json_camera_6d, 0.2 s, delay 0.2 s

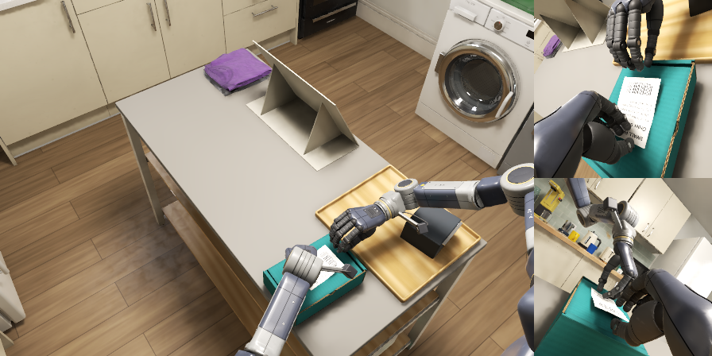R 200 183 1174, -61 75 27, -61 -22 -76, 18, tips 15 30 124, 21 63 125, 4 63 125, -13 64 122, -28 66 109. L 99 253 1134, -1 71 70, -11 69 -71, 11, tips 15 -34 124, 21 -60 125, 4 -60 125, -13 -60 122, -28 -62 109. Base. Camera 1111, 0 -65 -76
{"right": {"position": [0.200, 0.183, 1.174], "rotation": [0.511, 0.630, -0.585, -0.608, -0.216, -0.764], "gripper": 0.018, "thumb": [0.015, 0.030, 0.124], "index": [0.021, 0.063, 0.125], "middle": [0.004, 0.063, 0.125], "ring": [-0.013, 0.064, 0.122], "little": [-0.028, 0.066, 0.109]}, "left": {"position": [0.099, 0.253, 1.134], "rotation": [0.993, 0.084, -0.077, -0.114, 0.695, -0.710], "gripper": 0.011, "thumb": [0.015, -0.034, 0.124], "index": [0.021, -0.060, 0.125], "middle": [0.004, -0.060, 0.125], "ring": [-0.013, -0.060, 0.122], "little": [-0.028, -0.062, 0.109]}, "base": [0.000, 0.000, 0.000]}

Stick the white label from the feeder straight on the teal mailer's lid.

{"right": {"position": [0.201, 0.195, 1.188], "rotation": [0.513, 0.627, -0.586, -0.609, -0.216, -0.763], "gripper": 0.018, "thumb": [0.015, 0.030, 0.124], "index": [0.021, 0.063, 0.125], "middle": [0.004, 0.063, 0.125], "ring": [-0.013, 0.064, 0.122], "little": [-0.028, 0.066, 0.109]}, "left": {"position": [0.098, 0.259, 1.139], "rotation": [0.994, 0.085, -0.076, -0.113, 0.684, -0.721], "gripper": 0.018, "thumb": [0.015, -0.034, 0.124], "index": [0.022, -0.069, 0.127], "middle": [0.004, -0.064, 0.127], "ring": [-0.013, -0.060, 0.122], "little": [-0.028, -0.062, 0.109]}, "base": [0.000, 0.000, 0.001]}
